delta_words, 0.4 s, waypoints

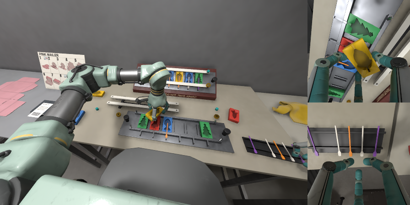R 620 469 122, -1 100 0, 73 1 -68, 27, tips 0 -22 146, 19 11 146, -19 11 146. L 14 448 345, 0 100 0, -71 0 71, 63, tips 0 43 147, 32 -20 146, -32 -20 146. Base. Camera 540, 0 73 69, 100 0 0

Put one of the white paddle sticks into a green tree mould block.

R right 11 down 8 near 2 tipright 1 open 1t500500500i500500500m500500500 L right 128 down 11 near 41 ccw 31 close 15t500491499i498506499m502505499 B500500500
